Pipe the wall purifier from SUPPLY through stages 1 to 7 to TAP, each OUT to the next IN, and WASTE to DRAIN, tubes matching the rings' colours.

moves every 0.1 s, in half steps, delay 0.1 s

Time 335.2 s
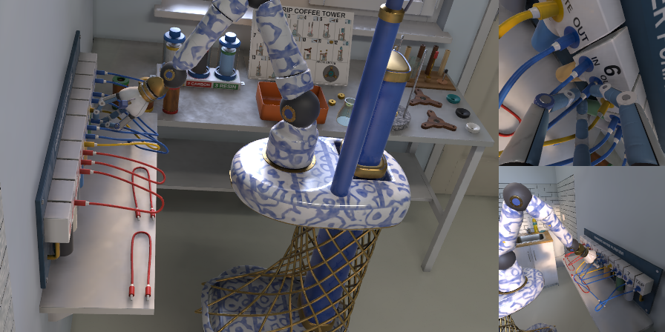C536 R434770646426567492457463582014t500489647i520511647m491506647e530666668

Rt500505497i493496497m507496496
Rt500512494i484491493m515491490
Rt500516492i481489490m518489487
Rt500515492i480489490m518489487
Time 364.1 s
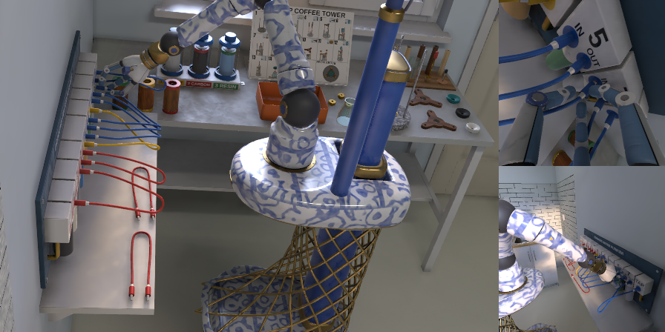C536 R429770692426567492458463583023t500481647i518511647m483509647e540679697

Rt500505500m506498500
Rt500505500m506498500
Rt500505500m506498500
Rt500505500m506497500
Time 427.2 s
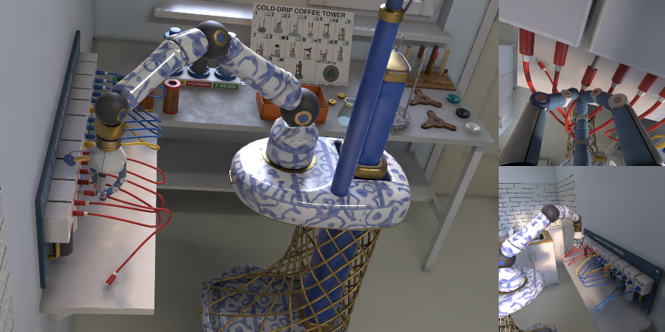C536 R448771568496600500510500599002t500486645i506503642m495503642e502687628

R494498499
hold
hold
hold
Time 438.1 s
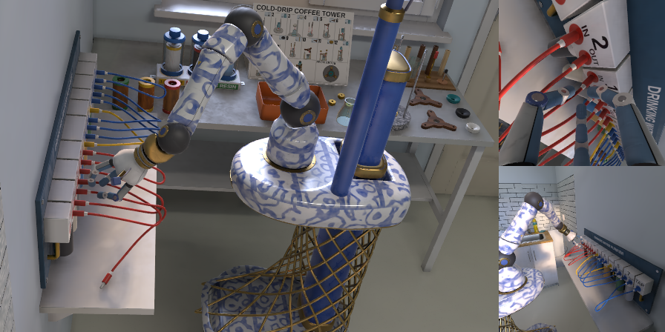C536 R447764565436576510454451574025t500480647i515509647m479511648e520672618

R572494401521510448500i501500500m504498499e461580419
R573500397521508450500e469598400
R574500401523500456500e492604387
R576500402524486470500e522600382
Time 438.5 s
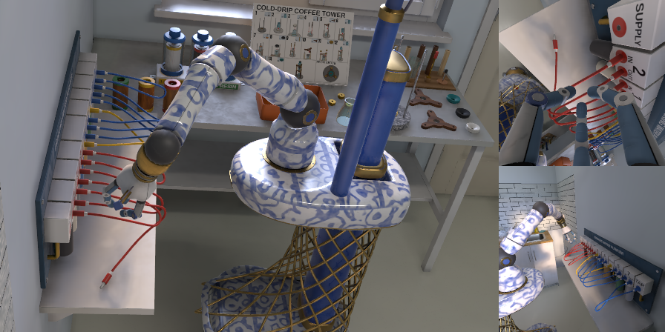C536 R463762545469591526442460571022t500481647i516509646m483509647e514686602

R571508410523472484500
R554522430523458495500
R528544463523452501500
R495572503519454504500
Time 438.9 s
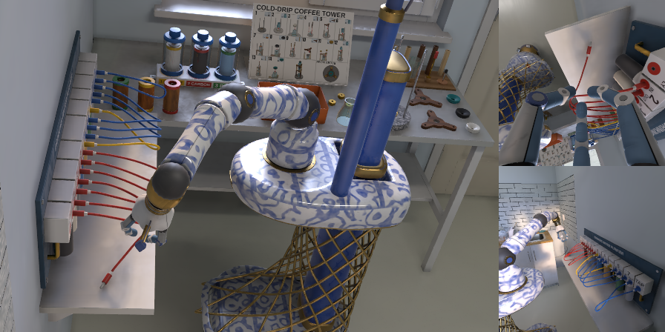C536 R477764528477590537424459551022t500481647i516509646m483509647e521704581

R468594532517460502500
R454606548510474500500
R454606550504488499500e457522526
R459592544e462526523
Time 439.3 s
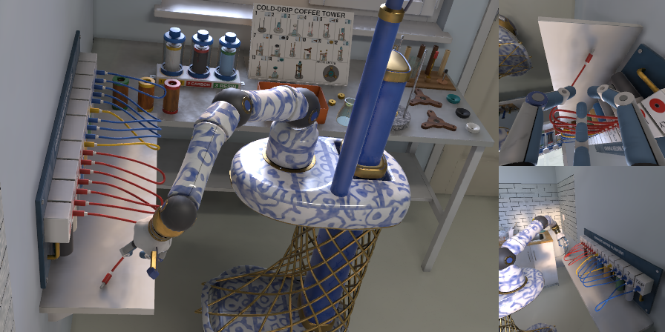C536 R472783532464585540414454522022t500481647i516509646m483509647e518706582

R469572536e473524515
R479550525e482518510
R487532515
R492518508
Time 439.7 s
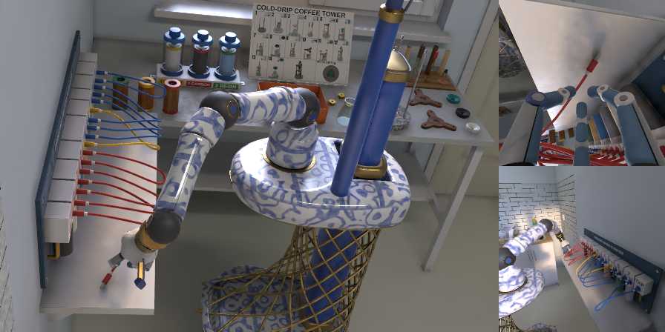C536 R465799540464584540414453521022t500481647i516509646m483509647e511712585

hold
hold
R500500500
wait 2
R497506503
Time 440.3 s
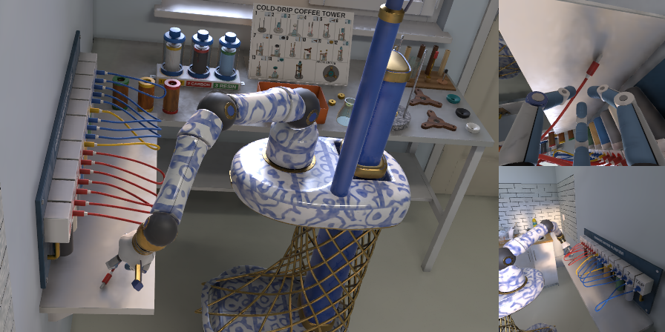C536 R464801541464585539414454521022t500481647i516509646m483509647e511713586

R492514508502500501500
R488522511502502501500
R488524511
R488522511502502500500
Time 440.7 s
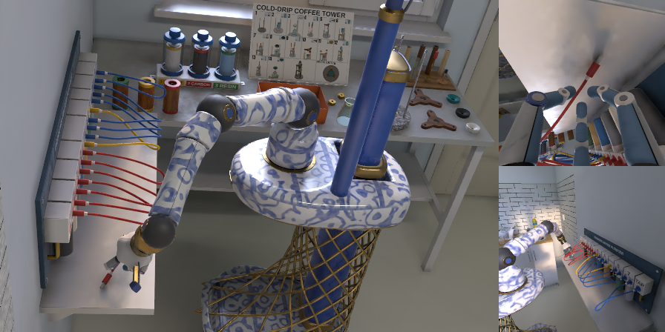C536 R463804542464584540414453521022t500481647i516509646m483509647e510715586

R490520511
R492518508
R494512508t500503500i498499500m503499500
R495508505t500503499i497498499m505498498
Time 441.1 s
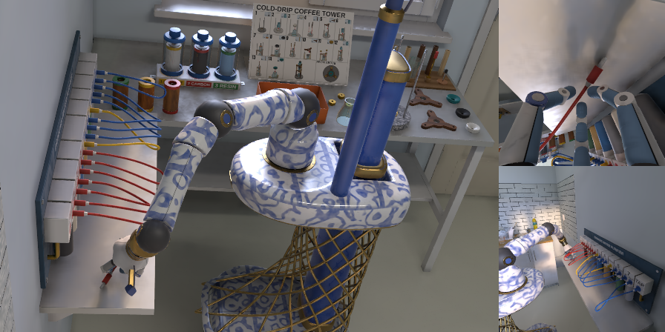C536 R461809544464584542414453521022t500481647i516509646m483509647e509718586

R497508503t500509496i489494495m512493494
Rt500502500i498499500m503498499
Rt500506497i492496496m508495496
Rt500510495i487492492m512493493
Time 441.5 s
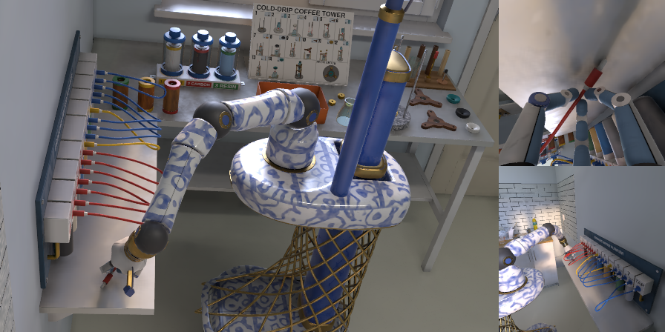C536 R460810545464584542414453521010t500486645i511507645m491505644e509719586

Rt500516492i481488487m518489488
Rt500515492m518490488
Rt500515492
Ri485489489
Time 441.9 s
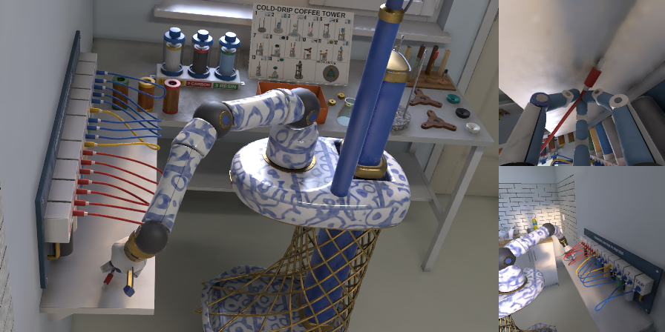C536 R460810545464584542414453521003t500488644i506506643m492504643e509719586

Rm517490488
hold
R502498500
R507486494
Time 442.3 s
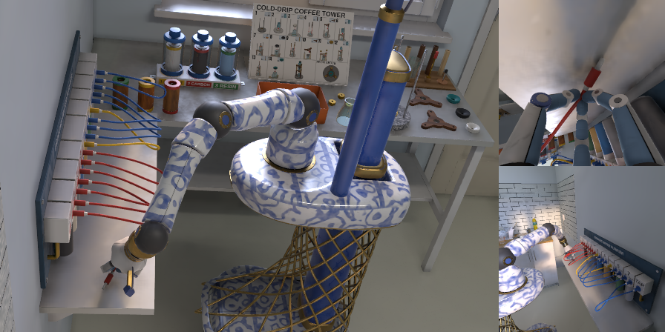C536 R460810545464584541414453521003t500489644i506505643m493504643e509719586

R511470487498502500500
R520454479493506497500
R523442474486510491500
R523442474474516484500
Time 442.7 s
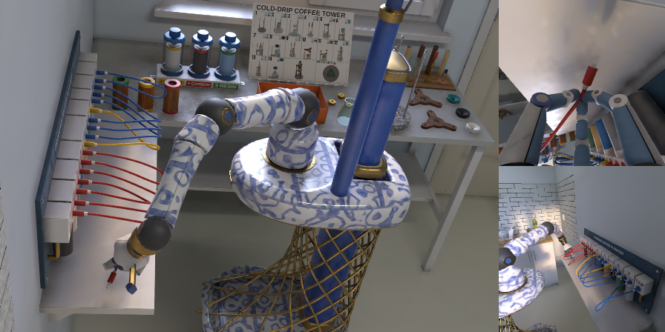C536 R462805542466585540415454524003t500489644i506505643m493505643e510715586

R519446477464522478500e474460549
R518448479460526476500
R518448479459526475500
R520448479459526475500
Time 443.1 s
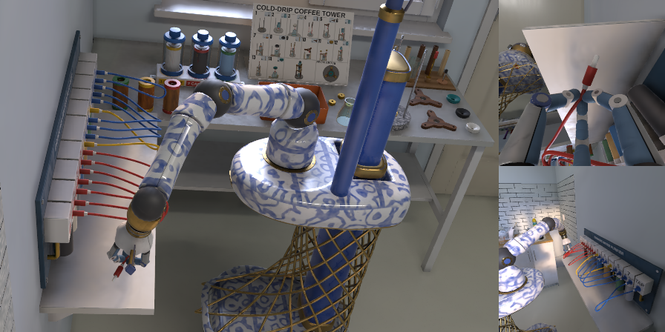C536 R467793536483596523415474545003t500489644i506505643m493505643e506706594

R520448479459526475500
R518448479459526475500
R518450479459526475500
R520452481457526475500e476484573
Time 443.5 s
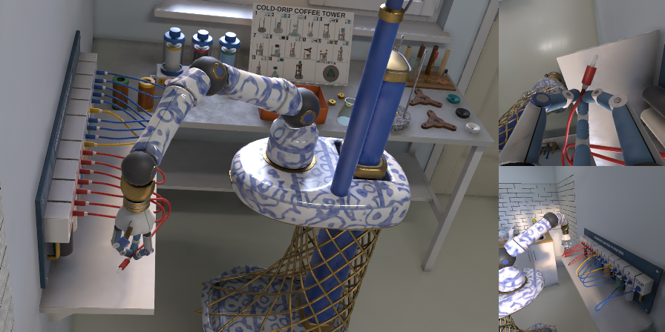C536 R472782531502600495423505564002t500489644i506505643m494506643e502699607

R520450481457528475500
R518452481459528475500
R515454484464528478500
R504462493474530485500
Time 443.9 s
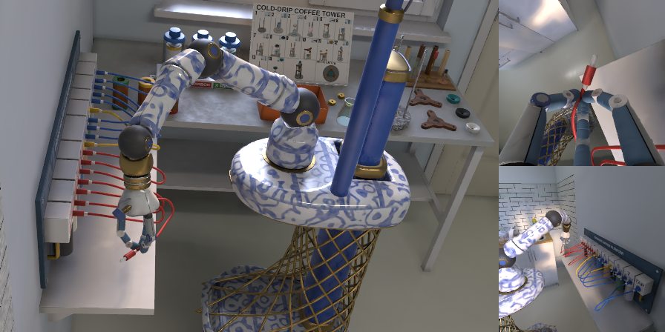C536 R477771526515592465440537571002t500489644i506505643m495506643e498695621

R495468503486532491500
R483476514501536498500
R470484523515540505500
R464488529523540509500e538456477
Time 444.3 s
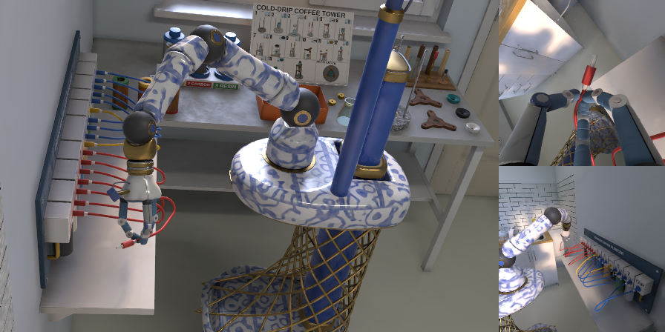C536 R476764526511587452461548579002t500489644i506505643m495506643e501689628

R458492532527540512500e537464467
R456494533529542512500e535474457
R459500528529542512500e529486450
R461510519529538512500e520502444
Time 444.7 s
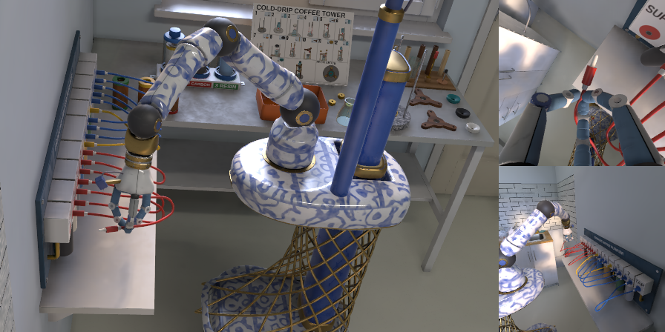C536 R467763533492595468485530594002t500489644i506505643m495506643e508681622

R463520511527534510500
R472528502521526510500
R479528499516520509500
R485522497512514506500
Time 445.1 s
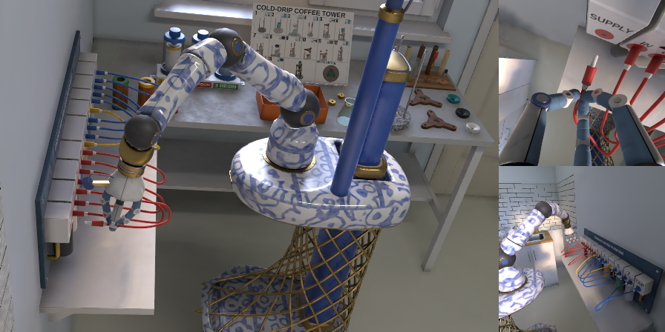C536 R459767536481598489507512599002t500489644i506505643m495506643e511684611

R489516498507510504500
R494508499505506503500
hold
R500502500
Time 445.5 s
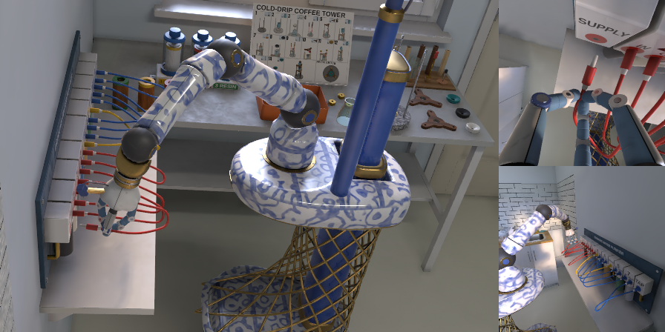C536 R456771536477597497515506599002t500489644i506505643m495506643e511687605

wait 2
R500498500
hold
R493502497
R488506493502502500500
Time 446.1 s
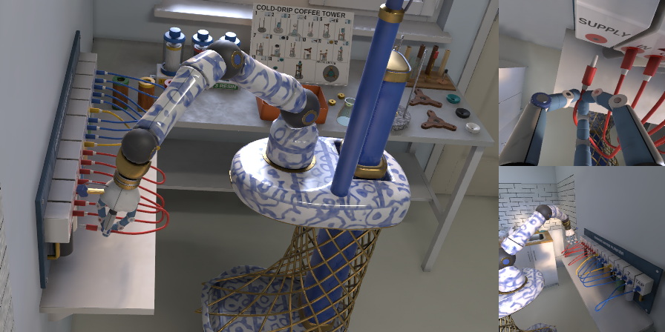C536 R456771536477597497515506599002t500489644i506505643m495506643e511688605

R486506491
R486504493502500500500
R487500497
R489498498
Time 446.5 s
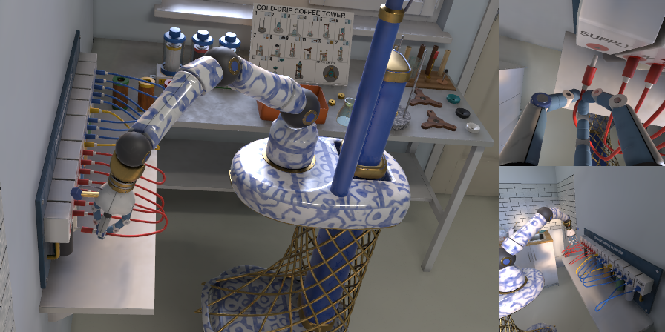C536 R453772534477597499516505599002t500489644i506505643m495506643e510691602

R492500500
R492500500
R492498500
hold
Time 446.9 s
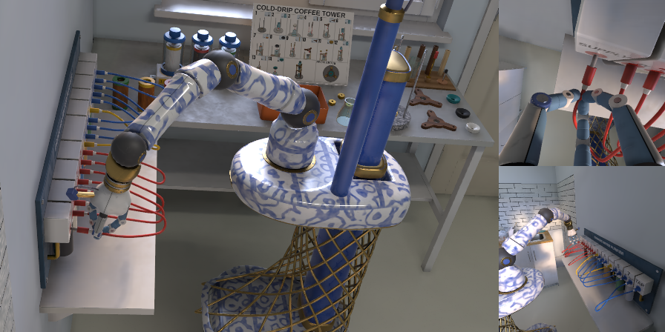C536 R451772534477597499515505599002t500489644i506505643m495506643e509693602

hold
R498500500
hold
hold
R499492504501496496500t500514493i486490490m514489490
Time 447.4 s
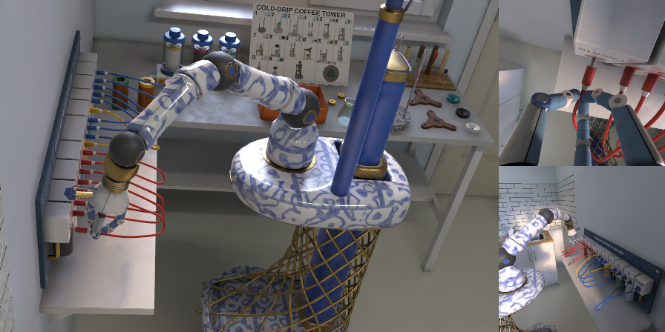C536 R450772534477597499515505599002t500489644i506505643m495506643e509694601

R497484507502494489500t500512494i488491491m513490491
R493488506501492487500t500511495i489492492m511491492
R488496503501492487500
R485500499t500510495i490492493m510491493
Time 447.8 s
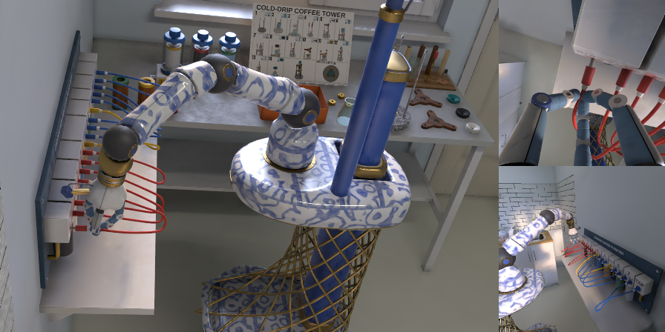C536 R450770535484599499511503599002t500489644i506505643m495506643e507696602

R485502499
R488502501i490493493
R490502500
Ri491493494
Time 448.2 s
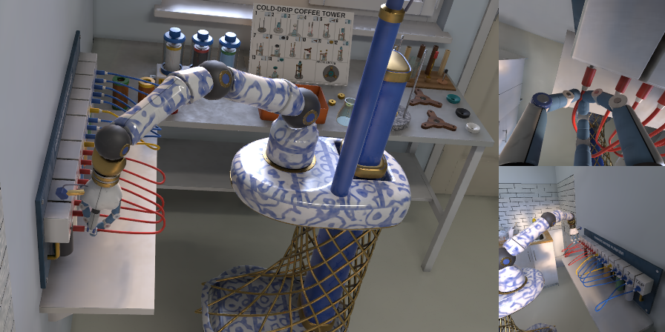C536 R448770535487599499510503599003t500489644i506506643m495506643e506699600

Rt500509496m509491494
hold
R492498502
Rt500510495
Rm510491493
Rm509491494
R496500501t500505498i496496497m504494497
R498500500t500495500i506501501m494500501
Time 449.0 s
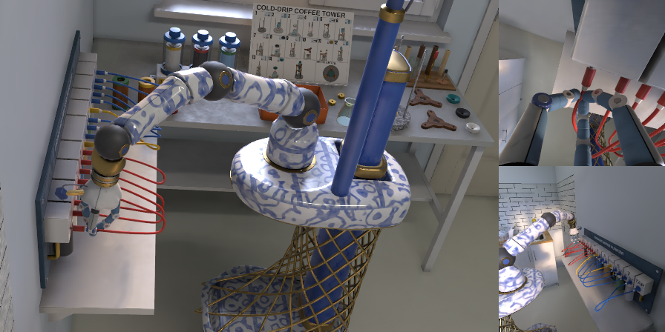C536 R448770535487599499510503599003t500489645i506506643m495506644e506700600

R499498502t500489502i513505503m486505503
R498498500500498502500t500488502i514506503m485505503
R500500500506490509500m486505502
R501500498512482518500t500497500m493502501
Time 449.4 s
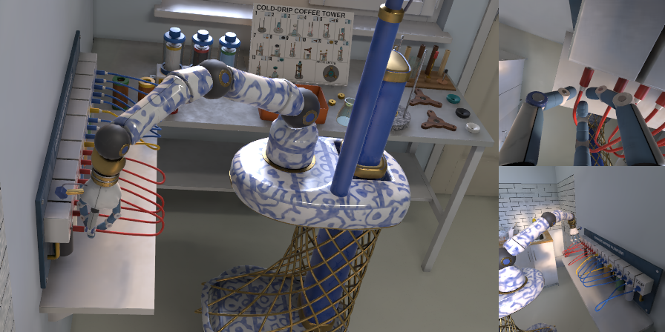C536 R448770535486599499509503600022t500480646i516509646m485510646e506699600

R501500498516474525500i501501500m499501500
R500500498519468528500
R500500498519466530500m502500500e523472495
R500500498520466532500
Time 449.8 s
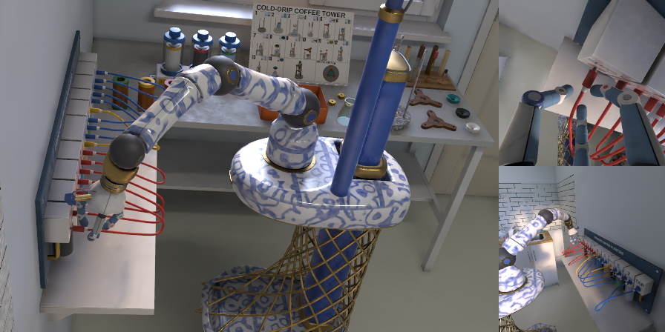C536 R448770535469595505492492599032t500477646i520512646m479512647e510694598

R500500498520468532500
R500500498522468532500
R500500498522466532500i500499500
R500500498519466530500i501498500
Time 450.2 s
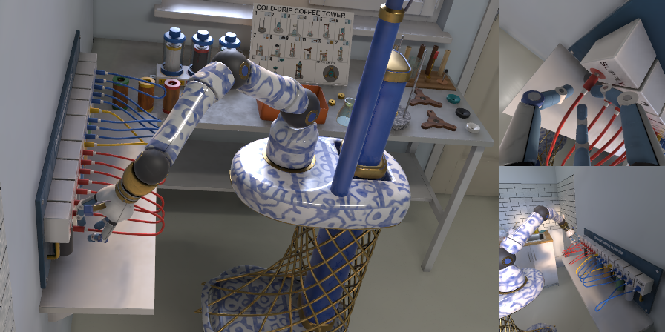C536 R447770534446584508472473592031t500477646i519513646m480512647e516689597

R500502500517470529500i501497500
R500502500516476525500i501497500e517490494
R500502500512482516500i500499500
R500500500507488511500
